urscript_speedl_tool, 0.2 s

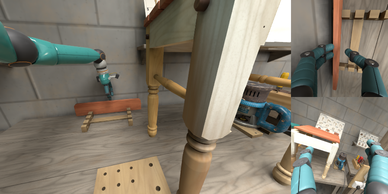R 477 -207 -80, -19 -5 98, 90 -40 16, 126, tips 0 -75 146, 12 74 147, -12 74 146. L -222 240 626, 9 98 16, 22 14 -97, 27, tips 0 22 145, 12 -21 146, -12 -22 146. Base. Head 46 22. Camera 1058, 0 37 93, 100 0 0

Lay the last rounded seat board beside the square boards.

speedl(in_tool([0.000, 0.000, 0.000, 0.00, 0.00, 0.00]), a=5) # right
rq_move(0) # right
set_thumb([0.000, 0.000, 0.000]) # right
set_index([0.000, 0.000, 0.000]) # right
set_middle([0.000, 0.000, 0.000]) # right
speedl(in_tool([-0.009, -0.035, 0.049, 0.10, 0.00, 0.02]), a=5) # left
rq_move(204) # left
set_thumb([0.000, 0.002, -0.002]) # left
set_index([0.000, -0.002, 0.005]) # left
set_middle([0.000, 0.004, 0.000]) # left
set_base([0.000, 0.000, 0.00])
set_head([0.00, 0.00])
